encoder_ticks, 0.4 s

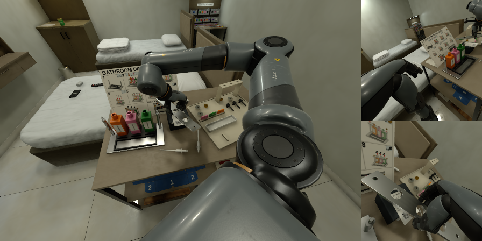R joints 82 81 -77 114 -105 111 -44, 456 -286 175, -1 0 -100, 2 -100 0, 39, tips 17 19 123, 26 74 125, 6 74 124, -13 42 56. L joints 54 64 -12 70 105 -95 -24, 618 356 304, -16 -30 -94, -68 72 -11, 96, tips 17 13 122, 29 -106 123, 6 -107 125, -18 -107 121. Torso joints 612. Base. Head -38 48. Camera 113 -49 565, 53 -41 -74, -62 -79 0
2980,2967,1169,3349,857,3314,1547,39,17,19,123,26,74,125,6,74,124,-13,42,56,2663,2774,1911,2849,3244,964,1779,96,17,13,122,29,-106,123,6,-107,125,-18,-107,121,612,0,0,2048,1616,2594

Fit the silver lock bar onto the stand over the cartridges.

3057,2842,1162,3290,788,3217,1301,24,18,37,120,25,65,123,6,65,122,-13,42,56,2664,2775,1911,2849,3244,963,1780,96,17,13,122,29,-106,123,6,-107,125,-18,-107,121,611,0,0,2048,1617,2594
